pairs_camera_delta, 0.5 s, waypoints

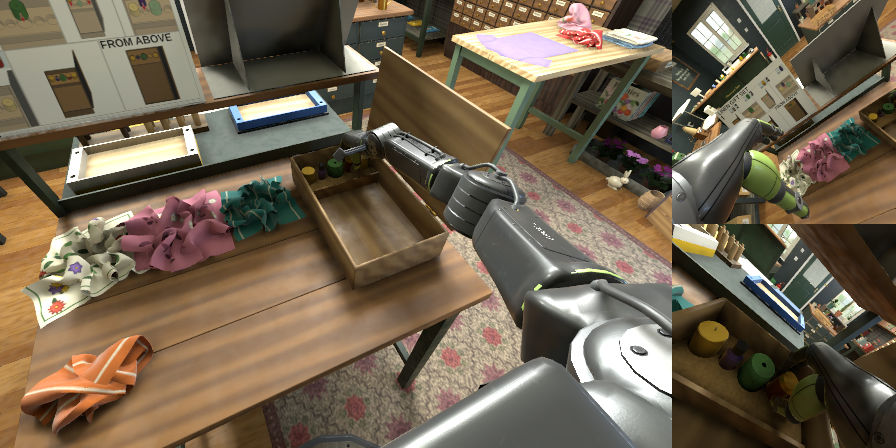R 41 -177 894, -7 45 89, -39 -83 39, 25, tips 15 26 124, 24 65 125, 6 67 125, -10 42 56, -22 42 51. L -270 -249 287, -1 67 74, 42 68 -60, 96, tips 15 12 123, 21 -106 124, 4 -106 125, -13 -107 122, -28 -104 102. Base. Head -25 48. Camera 607, 1 -67 -74

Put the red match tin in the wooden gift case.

R: position x=+0 y=+3 z=+4 rotation rx=+0.0 ry=-0.3 rz=+0.0 grip=-14 thumb thumb_x=+1 thumb_y=+10 thumb_z=-3 index index_x=-1 index_y=-6 index_z=-2 middle middle_x=+0 middle_y=-5 middle_z=-2 ring ring_x=+0 ring_y=+0 ring_z=+0 little little_x=+0 little_y=+0 little_z=+1 | L: position x=+0 y=+0 z=-1 rotation rx=+0.0 ry=+0.0 rz=+0.0 | base forward=+0 left=+1 turn_left=+0.0 | head pan=+0.2 tilt=+0.0
